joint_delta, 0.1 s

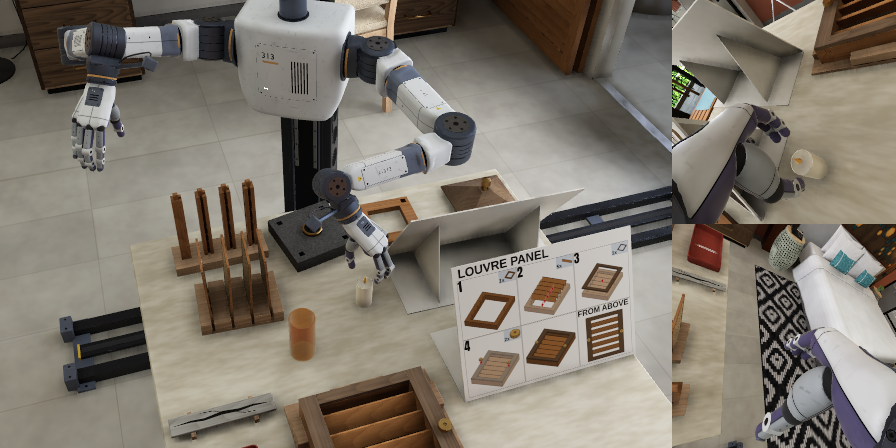R joints 107 49 -74 92 -103 90 -140, 604 -262 1133, 0 0 -100, 100 0 0, 96, tips 15 -12 123, 21 106 124, 4 106 125, -13 107 122, -28 104 102. L joints 84 45 -88 97 53 -107 117, 587 302 872, 1 0 -100, -35 -94 0, 56, tips 15 -11 125, 24 -82 125, 6 -83 125, -10 -40 66, -22 -39 60. Torso joints 601. Base. Camera 1735 462 2125, -71 -14 -69, -21 98 2

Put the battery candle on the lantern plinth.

R501501500501500501501500 L498502500504500500502499t500500500i500500500m500499500r500500500l501500499 B500500500
